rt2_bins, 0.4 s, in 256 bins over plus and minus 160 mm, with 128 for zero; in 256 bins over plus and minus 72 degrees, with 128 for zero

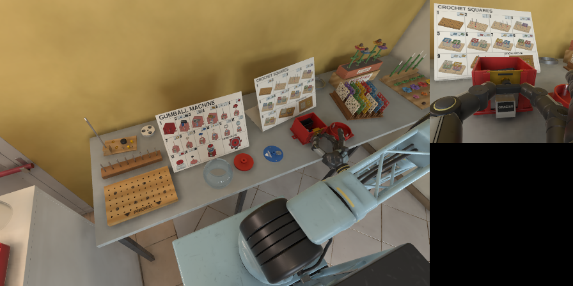R 424 -581 73, 99 -12 -1, -12 -99 -3, 36, tips 0 -19 175, 30 105 172, 0 40 182, -30 96 176. Base. Camera 9 175 920, 56 -23 -80, -38 -93 0

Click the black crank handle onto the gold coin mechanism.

0 133 128 128 128 128 128 220 128 128 128 128 128 128 128 128 128 128 128 128 128 128 128
